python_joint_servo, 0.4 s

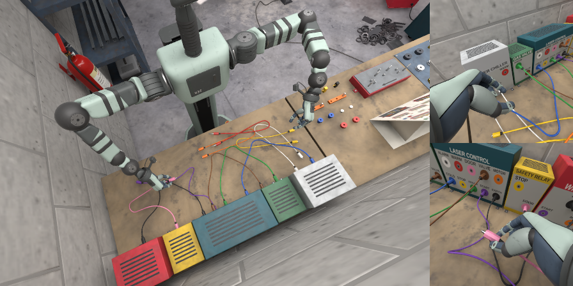R joints 151 53 -31 121 -20 -6 -35, 379 -328 141, -11 57 -82, 98 -9 -19, 3, tips 13 28 104, 13 50 105, 6 38 53, -9 36 47. L joints 96 96 87 123 44 -13 -50, 415 290 252, -5 -59 -81, -100 9 -1, 12, tips 12 -22 104, 13 -57 105, 6 -36 62, -8 -34 55. Torso joints 794. Base. Camera 655 -132 1092, -35 8 -93, 41 91 -8
right.servo_j([2.631, 0.921, -0.545, 2.106, -0.349, -0.113, -0.605])
right.gripper.move(0.003)
right.move_thumb(0.013, 0.028, 0.104)
right.move_index(0.013, 0.050, 0.105)
right.move_middle(0.006, 0.038, 0.053)
right.move_ring(-0.009, 0.036, 0.047)
left.servo_j([1.673, 1.684, 1.516, 2.148, 0.759, -0.226, -0.869])
left.gripper.move(0.012)
left.move_thumb(0.012, -0.022, 0.104)
left.move_index(0.013, -0.057, 0.105)
left.move_middle(0.006, -0.036, 0.062)
left.move_ring(-0.008, -0.034, 0.055)
torso.move(0.794)
base.move(0.000, 0.000, 0.000)

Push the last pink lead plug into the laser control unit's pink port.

right.servo_j([2.472, 0.677, -0.074, 2.286, 0.004, 0.398, 0.274])
right.gripper.move(0.000)
right.move_thumb(0.016, 0.054, 0.092)
right.move_index(0.018, 0.024, 0.092)
right.move_middle(0.006, 0.038, 0.054)
right.move_ring(-0.009, 0.035, 0.047)
left.servo_j([1.674, 1.685, 1.517, 2.148, 0.761, -0.228, -0.869])
left.move_middle(0.006, -0.037, 0.062)
